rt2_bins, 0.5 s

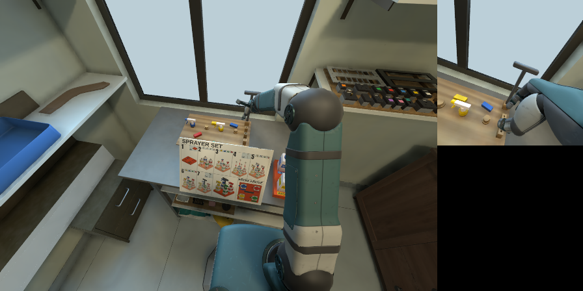R 708 173 220, 6 33 -94, 98 -21 -1, 14, tips 15 26 125, 16 67 125, 7 44 75. Base. Camera 14 187 825, 60 11 -79, 19 -98 0

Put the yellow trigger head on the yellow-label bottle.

0 163 202 76 133 127 145 219 128 128 128 128 128 128 128 128 128 128 128 128
